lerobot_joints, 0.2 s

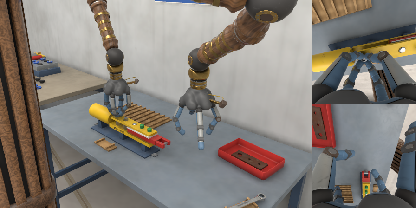R joints 63 85 -129 121 63 -60 -68, 488 -316 201, 0 0 -100, -71 70 0, 79, tips 0 -50 179, 144 0 160, 0 49 179, -144 0 160. L joints 24 92 -147 115 58 -40 -132, 472 152 135, 0 0 -100, 53 -85 0, 12, tips 0 16 178, 15 0 179, -1 -16 179, -16 0 179. Torso joints 635. Base. Camera -339 -927 735, 65 65 -38, 71 -71 0
{"right_j1.pos": 63.1, "right_j2.pos": 84.8, "right_j3.pos": -129.0, "right_j4.pos": 120.6, "right_j5.pos": 62.5, "right_j6.pos": -60.1, "right_j7.pos": -68.5, "right_grip.pos": 41, "right_thumb_x.pos": 0.0, "right_thumb_y.pos": -49.7, "right_thumb_z.pos": 178.8, "right_index_x.pos": 143.7, "right_index_y.pos": 0.2, "right_index_z.pos": 159.6, "right_middle_x.pos": 0.0, "right_middle_y.pos": 49.3, "right_middle_z.pos": 178.6, "right_ring_x.pos": -143.7, "right_ring_y.pos": 0.3, "right_ring_z.pos": 159.7, "left_j1.pos": 23.9, "left_j2.pos": 91.6, "left_j3.pos": -146.7, "left_j4.pos": 115.3, "left_j5.pos": 58.3, "left_j6.pos": -40.1, "left_j7.pos": -132.2, "left_grip.pos": 6, "left_thumb_x.pos": 0.0, "left_thumb_y.pos": 15.7, "left_thumb_z.pos": 177.9, "left_index_x.pos": 15.4, "left_index_y.pos": 0.4, "left_index_z.pos": 178.9, "left_middle_x.pos": -1.0, "left_middle_y.pos": -16.3, "left_middle_z.pos": 179.0, "left_ring_x.pos": -16.1, "left_ring_y.pos": -0.3, "left_ring_z.pos": 179.3, "t1.pos": 634.8, "forward.pos": 0.0, "left.pos": 0.0, "turn_left.pos": 0.0}

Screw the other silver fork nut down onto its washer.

{"right_j1.pos": 63.2, "right_j2.pos": 85.1, "right_j3.pos": -128.8, "right_j4.pos": 120.9, "right_j5.pos": 62.8, "right_j6.pos": -60.2, "right_j7.pos": -68.5, "right_grip.pos": 41, "right_thumb_x.pos": 0.0, "right_thumb_y.pos": -49.6, "right_thumb_z.pos": 178.8, "right_index_x.pos": 147.0, "right_index_y.pos": 0.2, "right_index_z.pos": 156.5, "right_middle_x.pos": 0.0, "right_middle_y.pos": 50.2, "right_middle_z.pos": 179.1, "right_ring_x.pos": -146.3, "right_ring_y.pos": 0.3, "right_ring_z.pos": 157.2, "left_j1.pos": 24.0, "left_j2.pos": 92.0, "left_j3.pos": -146.6, "left_j4.pos": 115.6, "left_j5.pos": 58.7, "left_j6.pos": -39.9, "left_j7.pos": -153.9, "left_grip.pos": 0, "left_thumb_x.pos": 0.0, "left_thumb_y.pos": 4.7, "left_thumb_z.pos": 171.6, "left_index_x.pos": -2.6, "left_index_y.pos": -1.5, "left_index_z.pos": 168.0, "left_middle_x.pos": 0.2, "left_middle_y.pos": 2.3, "left_middle_z.pos": 168.1, "left_ring_x.pos": 3.0, "left_ring_y.pos": 1.6, "left_ring_z.pos": 168.2, "t1.pos": 631.7, "forward.pos": 0.1, "left.pos": -0.1, "turn_left.pos": 0.0}
